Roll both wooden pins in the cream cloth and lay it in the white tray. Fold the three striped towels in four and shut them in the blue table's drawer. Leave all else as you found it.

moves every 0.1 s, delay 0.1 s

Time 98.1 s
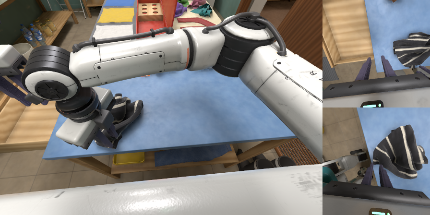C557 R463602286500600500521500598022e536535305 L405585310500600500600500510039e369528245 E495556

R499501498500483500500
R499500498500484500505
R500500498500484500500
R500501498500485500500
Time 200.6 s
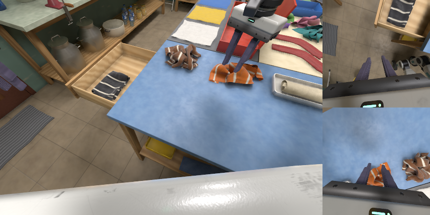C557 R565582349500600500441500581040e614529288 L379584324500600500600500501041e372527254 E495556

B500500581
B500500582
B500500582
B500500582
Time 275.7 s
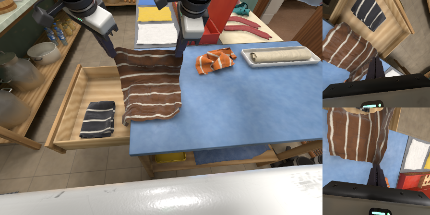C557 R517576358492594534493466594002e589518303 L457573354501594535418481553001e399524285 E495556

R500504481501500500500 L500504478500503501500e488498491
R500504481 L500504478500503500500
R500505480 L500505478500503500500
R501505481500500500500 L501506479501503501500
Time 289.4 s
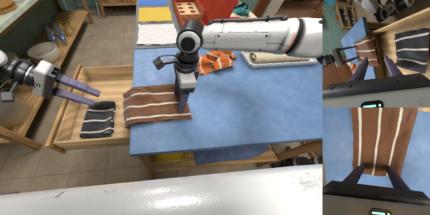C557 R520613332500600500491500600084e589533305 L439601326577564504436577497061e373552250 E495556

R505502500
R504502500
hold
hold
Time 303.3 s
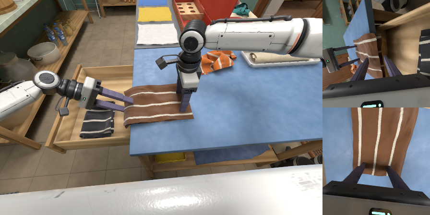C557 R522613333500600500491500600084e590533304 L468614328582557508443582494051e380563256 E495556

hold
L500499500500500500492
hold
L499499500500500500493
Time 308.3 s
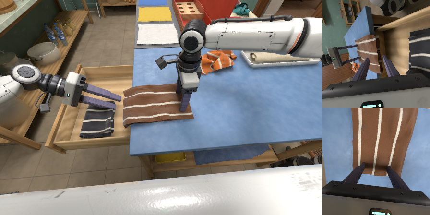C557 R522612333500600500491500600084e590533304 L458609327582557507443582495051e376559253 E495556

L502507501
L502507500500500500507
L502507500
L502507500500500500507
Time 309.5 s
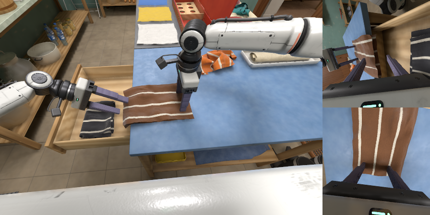C557 R522612333500600500491500600084e590533304 L462615327582557507443582495080e378561255 E495556

L513500501
L513500501
L513500502
L512500502
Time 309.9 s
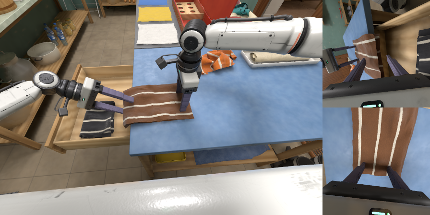C557 R522612333500600500491500600084e590533304 L468615328582557507443582495080e380563257 E495556

L511500501
L509501500
L506501500
L503500501500500500497
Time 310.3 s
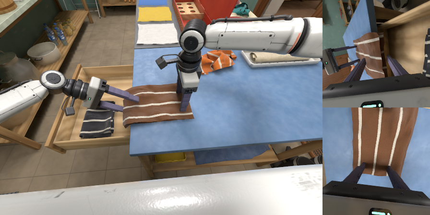C557 R522612333500600500491500600084e590533304 L472615328582557507443582495080e381564259 E495556

L501499501
L500497500
L499496500
L499495500
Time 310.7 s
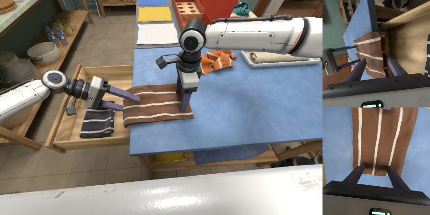C557 R522612333500600500491500600084e590533304 L473614328582557507443582495077e381564259 E495556

L499494500
L499493500500500500496
L499493500
L499493500
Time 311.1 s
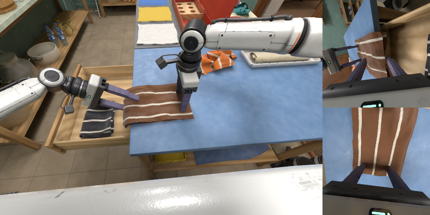C557 R522612333500600500491500600084e590533304 L473612328582557507443582495073e381563259 E495556

L499493500
L499494500500500500497
L500496500
L500497501
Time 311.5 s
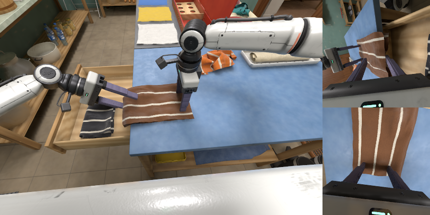C557 R522612333500600500491500600084e590533304 L472609328582557508443582495070e380561259 E495556

hold
L500500500
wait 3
L500500500500500500496
L500499500500500500492
L500498500
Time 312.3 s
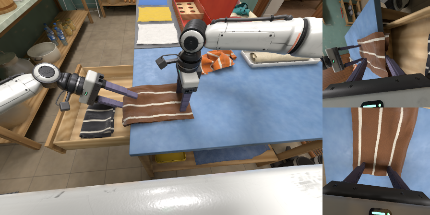C557 R522612333500600500491500600084e590533304 L472608328582557508443582495070e380561259 E495556

L499497500500500500489
hold
L499498500500500500496
L499498500
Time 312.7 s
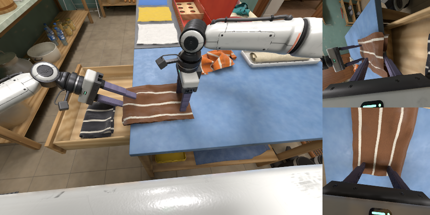C557 R522612333500600500491500600084e590533304 L472607328582557508443582495055e380561258 E495556

L499498501499500500496
L499498501e499495501
L499499500500500500495
hold
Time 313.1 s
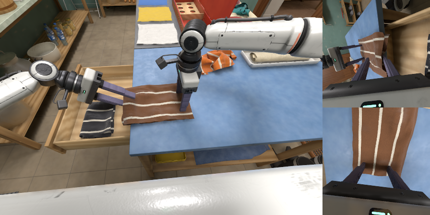C557 R522612333500600500491500600084e590533304 L471606328582557507443582494051e379560259 E495556

L499501500500500500495
L498501500
L498502500500500500495
L498502500
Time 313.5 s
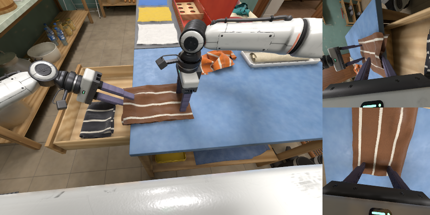C557 R522613333500600500491500600084e590533304 L471607328582557507443582495036e379560258 E495556

L498502500500500500495
L498502500
L498503500500500500494
L498503500
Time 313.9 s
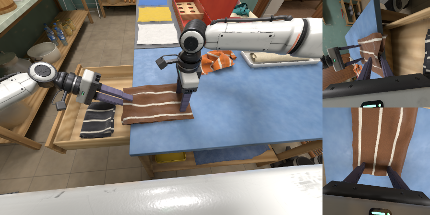C557 R522613333500600500491500600084e590533304 L470608328582557507443582495025e379560258 E495556

L498503500500500500495
L498503500
L498503500500500500495
L498503500
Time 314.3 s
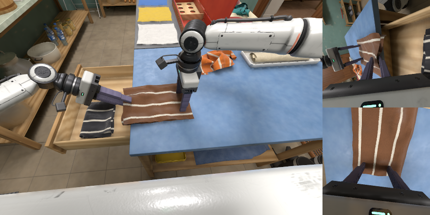C557 R522613333500600500491500600084e590533304 L469609328582557507443582495021e379560257 E495556

L498503500500500500495
L498503500
L499503500500500500497
L499502500
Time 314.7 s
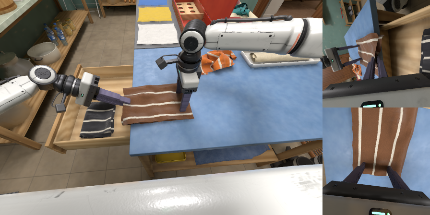C557 R522613333500600500491500600084e590533304 L468610328582557507443582495011e379561257 E495556

hold
L500501500
L500501500500500500495
hold
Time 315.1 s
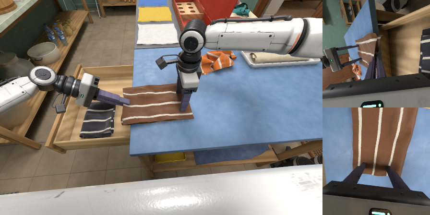C557 R522613333500600500491500600084e590533304 L468611328582557507443582495003e379561257 E495556

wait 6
R501498500500500500497
R501493500
R501488500 L500499500
R500486500e499491500
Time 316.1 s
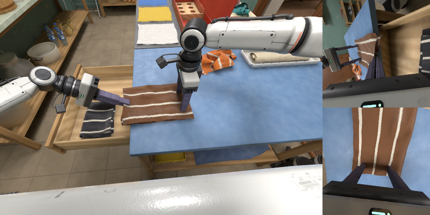C557 R522611332500600500491500600081e590532304 L468611328582557507443582495003e379561257 E495556

R500486501e499491500 L500499500
R501486501500500500497e501492499 L500498500
R502487501 L500496500500500501500
R503488501 L501494501500500502500
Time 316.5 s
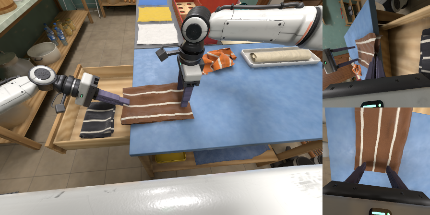C557 R522605333500600500491500600078e591529304 L468610328582557507443582495003e379561257 E495556

R505488503501500500500 L501491501499500504500
R507488504502500500496 L502487500499500505500
R509488505502500501500 L502483500500500506500
R511488506502500501500 L502482500500500508500
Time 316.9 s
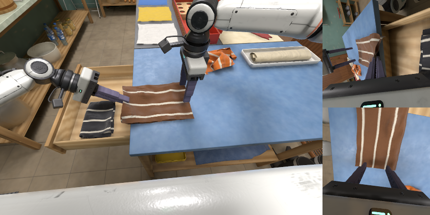C557 R525599334500600502491498600074e594526302 L468605328578562507438578494003e378556259 E495556

R512489506503500501500 L503480501499500509500
R512489506503500501496 L503478501499500509500e503480513
R513489507503500500500 L503476501499500510500
R513489507503500500500 L503476500499500510500
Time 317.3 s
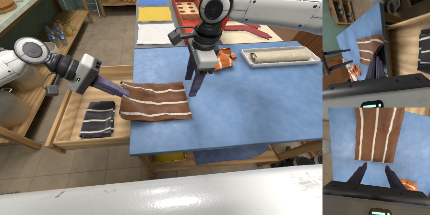C557 R529594336498600506491494599070e598524300 L469597328570571507429570494003e379551262 E495556

R512491507503500501500 L503476500499500510500
R512492507503500501496 L503476501499500509500
R511492507503500501500 L504477501499500508500
R510493506503500500500 L504479501499500508500
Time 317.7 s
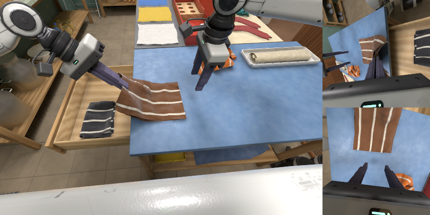C557 R535590340497599511491489599066e603523297 L471586328558581506419559492003e382543269 E495556

R509494506503500500500 L504479501499500507500
R509495507502500501496 L504479501499500507500
R508495507502500501500e504501497 L504478501500500507500e511480512
R508495507503500500500e506497495 L505476501500500506500
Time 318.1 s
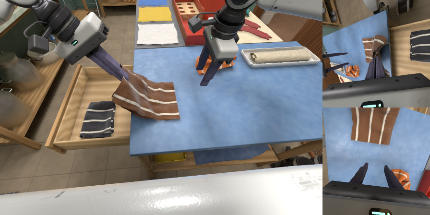C557 R539587343496599515491485598062e607523295 L472577329549587504413549491003e387536275 E495556

R509495508503500500500e506497495 L505475501499500506500
R509495508502500501496e506498495 L506474500499501507500
R509496508502500501500 L507475501500500507500
R508496508503500501500 L506475501500500506500
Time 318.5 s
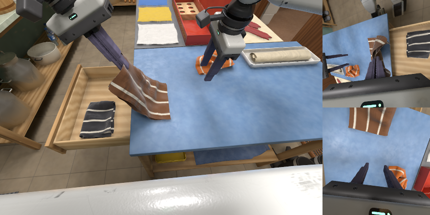C557 R543585346495598518492481598058e609522292 L475565329540592503409540492003e393527281 E495556

R507496508 L505476501499500506500
R507497508502500500496 L505477501499500506500
R507497507502500500500 L505480501500500506500
R506497506502500501500 L505482501500500505500
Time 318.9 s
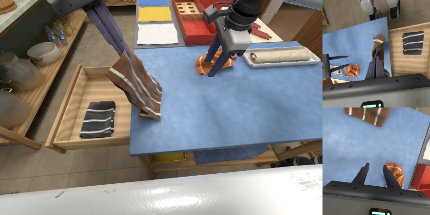C557 R546583350494597522492478597054e611522291 L477555330531595503405531491003e402518285 E495556

R504497505502500501500 L504484501500500505500
R504499504502500500497 L503487501500500505500
R503499503 L501491501500500504500
L500495501500500503500
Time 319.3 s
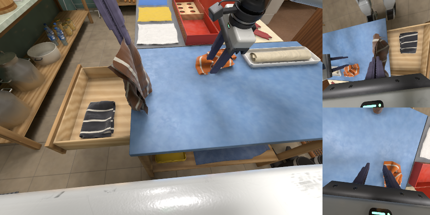C557 R549582352493597525492475596051e613522290 L479547330523597502403523491003e409512287 E495556

R500499501 L497498501500500503500
L494499501500500503500
L489500500499500503500e497494496
L485501499499500503500e494496495
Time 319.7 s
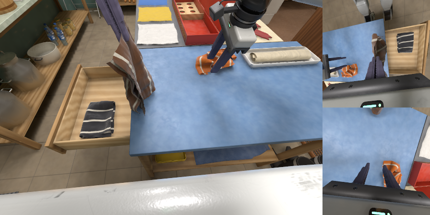C557 R549582352494597525492475596051e612522290 L478546330519598502402519491003e410510288 E495556

L481500499500500503500e491499495
R500500500 L478500499500500503500e488496492
L475500499500500502500e485493489
L473500498499500502500e484496489
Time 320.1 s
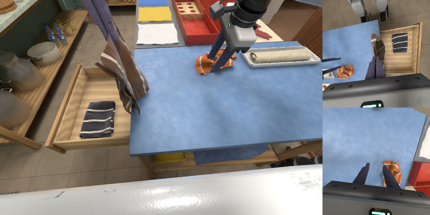C557 R549582352494597525492475596051e612522290 L468546330515599502402515491003e405508283 E495556

L471500499499500502500e484499489
L470501499500500503500
L469501498e484497487
L469500498500500502500e484495485
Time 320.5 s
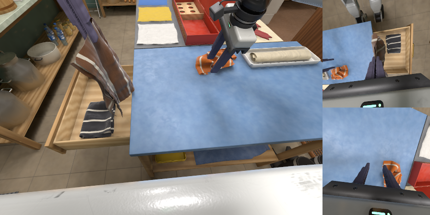C557 R549582352494597525492475596051e613522290 L457546329512599501401512491003e399508280 E495556

L470500498499500502500e486499488
L471500499499500502500e488502490
L473500499500500502500e488502490
L475500498500500502500e490498489
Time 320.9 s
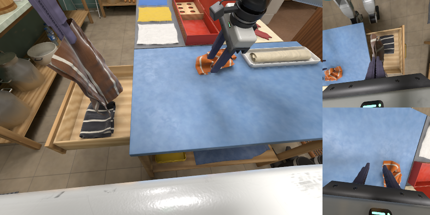C557 R549582352494597525492475596051e612522290 L442546329510600501401510491003e391507273 E495556

L478501498500500503500e492494489
L481501499e493497491
L484501500500500502500e494500493
L485503500
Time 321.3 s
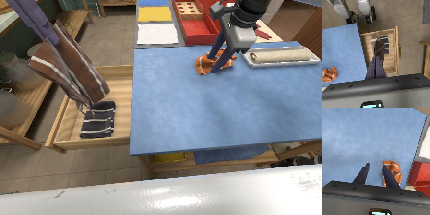C557 R549582352493597525492475596051e612522290 L433547328507600501401507491003e388506269 E495556

L486505499
L486507499500500502500
L486508499
L487510499499500502500
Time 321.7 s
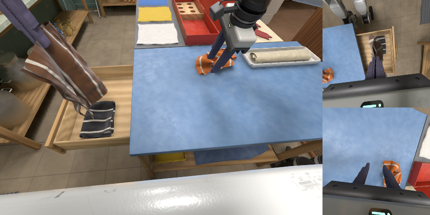C557 R549582352494597525492475596051e613522290 L427549328505600501401505491003e386508268 E495556

L487511499
L488512499500500501500
L489513499500500501500
L489513500500500501500
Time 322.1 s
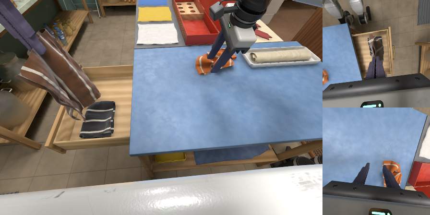C557 R549582352494597525492475596051e613522290 L421554327503600500400503491003e383511265 E495556

L489512500500500501500
L490512499500500501500
L491512499500500501500
L492511500500500501500e496502495
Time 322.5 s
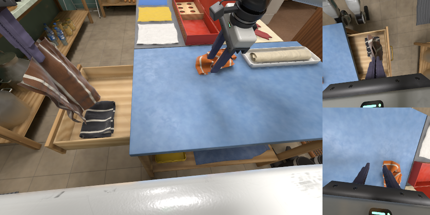C557 R549582352494597525492475596051e612522290 L417559327502600500400502491003e381514264 E495556

L493510500500500501500
L494508499
L494507499500500501500
L495505500
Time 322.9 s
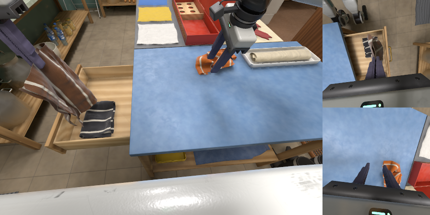C557 R549582352494597525492475596051e612522290 L413564326501600500400501491003e379515262 E495556

L498503500
hold
L500500500
hold
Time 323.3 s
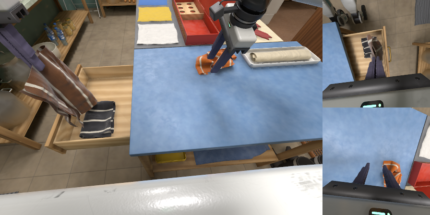C557 R549582352494597525492475596051e612522290 L412565326500600500400500491003e379516261 E495556

hold
hold
hold
hold
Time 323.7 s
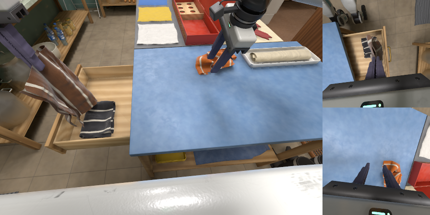C557 R549582352494597525492475596051e612522290 L412565326500600500400500491003e379516261 E495556

hold
hold
hold
hold
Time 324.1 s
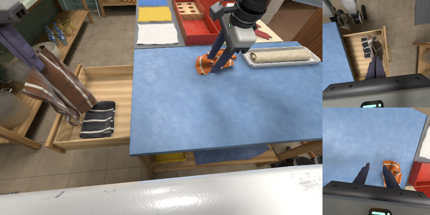C557 R549582352494597525492475596051e612522290 L412565326500600500400500491003e379516261 E495556

hold
hold
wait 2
L501499500500497500500
L502498500500494500500
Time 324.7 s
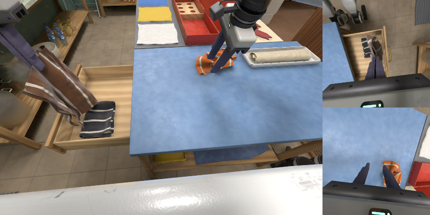C557 R549582352494597525492475596051e612522290 L412565326500600500401500490003e379516262 E495556

L503497501500492500500
L503497501500491500500
L503497500500490501500
L503496500500489501500
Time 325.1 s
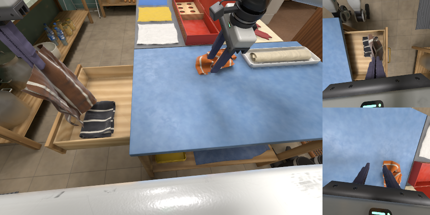C557 R549582352494597525492475596051e612522290 L413564327500600500402500479003e379515262 E495556

L504496500500488500500
L505496500500487500500
L505495501500486500500
L505495501500486500500e503493501
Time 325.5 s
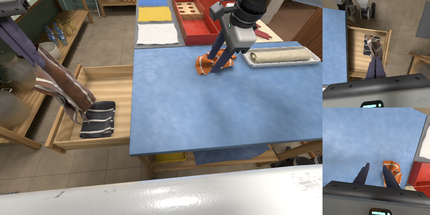C557 R549582352494597525492475596051e613522290 L415563327500600500408500462003e380514263 E495556

L505495500500485500500
L505495500500485500500
L505495501500484500500
L505495501500484500500
